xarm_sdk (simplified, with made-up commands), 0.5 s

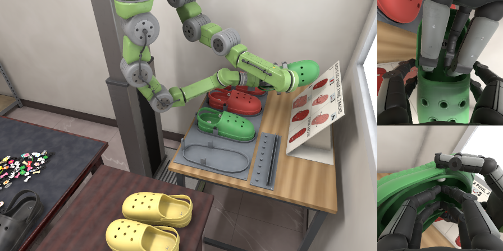R 555 149 205, 90 41 -11, 40 -74 54, 0, tips 18 -5 147, 18 8 147, -18 4 146, -18 -5 147. L 573 150 215, -7 87 -49, -32 44 84, 110, tips 19 70 144, 18 -56 149, -18 -46 149, -18 60 145. Base. Camera 571 -1011 898, -28 70 -66, 94 34 -3
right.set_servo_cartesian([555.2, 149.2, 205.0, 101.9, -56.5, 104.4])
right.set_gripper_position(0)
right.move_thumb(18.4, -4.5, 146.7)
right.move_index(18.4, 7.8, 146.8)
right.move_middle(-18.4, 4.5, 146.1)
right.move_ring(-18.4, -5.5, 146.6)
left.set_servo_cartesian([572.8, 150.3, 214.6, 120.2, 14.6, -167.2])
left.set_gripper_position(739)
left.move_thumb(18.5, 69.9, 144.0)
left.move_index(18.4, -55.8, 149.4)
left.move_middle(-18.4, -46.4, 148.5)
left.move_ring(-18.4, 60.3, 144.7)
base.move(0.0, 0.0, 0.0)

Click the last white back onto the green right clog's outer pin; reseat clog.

right.set_servo_cartesian([557.5, 140.8, 188.4, 102.9, -56.1, 103.3])
right.move_thumb(18.4, -0.1, 144.9)
right.move_index(18.4, 2.4, 144.8)
right.move_middle(-18.4, 4.1, 144.2)
right.move_ring(-18.4, -3.9, 144.5)
left.set_servo_cartesian([572.5, 157.1, 228.6, 119.6, 14.5, -167.5])
left.set_gripper_position(637)
left.move_thumb(18.5, 7.6, 139.6)
left.move_index(18.4, 17.0, 125.7)
left.move_middle(-18.4, 19.4, 117.8)
left.move_ring(-18.4, -17.9, 119.6)
base.move(-0.1, 0.0, 0.0)
